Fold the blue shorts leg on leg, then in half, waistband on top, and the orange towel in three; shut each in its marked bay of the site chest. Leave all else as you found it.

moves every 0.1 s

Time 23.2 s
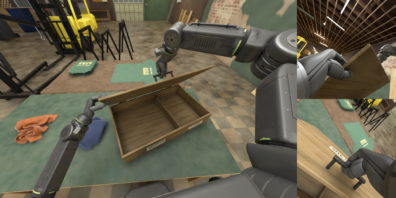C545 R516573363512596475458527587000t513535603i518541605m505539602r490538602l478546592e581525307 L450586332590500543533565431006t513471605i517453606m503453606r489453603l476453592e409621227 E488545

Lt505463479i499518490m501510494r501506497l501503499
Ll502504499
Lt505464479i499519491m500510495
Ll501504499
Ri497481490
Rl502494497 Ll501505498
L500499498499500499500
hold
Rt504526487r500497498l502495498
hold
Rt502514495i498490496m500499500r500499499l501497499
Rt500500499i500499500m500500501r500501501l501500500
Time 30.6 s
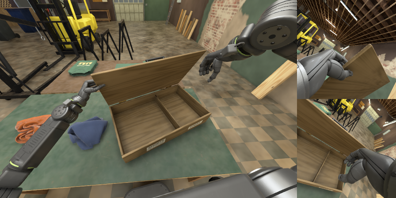C545 R556553333500600500479500598034t513516605i518562605m503562605r489563602l477565592e620534269 L441574351591500542539538416004t513471605i520455605m504454605r490454602l477454592e390601243 E488545

L488489524489499495500i497511495
L488490525489499495500
L487491525489499495500i499514493
L487492526489499495500e493471520
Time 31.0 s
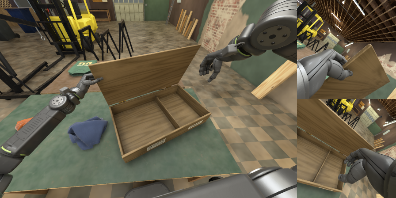C545 R556553333500600501479500598034t513516605i518562605m503562605r489563602l477565592e620534269 L437571360590500543541525412005t513471605i519455605m504454605r490454602l477454592e385590250 E488545

L487493526488499495500i498513494e496473521
L487494525488500495500e498475520
L487495525489500495500i497512495e499474520
L488496525489499495500e502478520
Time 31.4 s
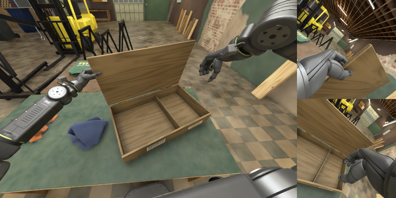C545 R556553333500600500479500598034t513516605i518562605m503562605r489563602l477565592e620534269 L432569369591500542542511410005t514471605i521454605m504454605r490453602l477454592e384582257 E488545

L488497523490499495500e503480519
L489498521491499495500
L491499517492499496500
L493499514493499497500
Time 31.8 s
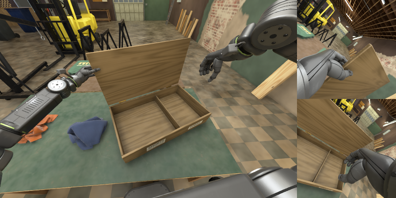C545 R556553333500600500479500598034t513516605i518562605m503562605r489563602l477565592e620534269 L428568376590499543543500410005t514471605i521454605m504453606r490453602l477454592e386577262 E488545

hold
L498499503
Li496513494r501507497l502505498
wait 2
Li497515493l502504498
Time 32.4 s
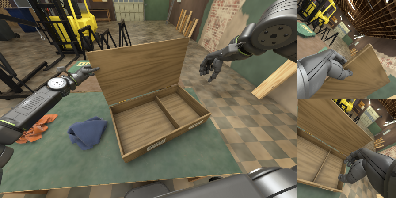C545 R556553333500600500479500598034t513516605i518562605m503562605r489563602l477565592e620534269 L428568378590500543543497410005t513470605i519454605m504453606r490453602l477453592e387575264 E488545

hold
L501500499
Li500516492l502503499
hold
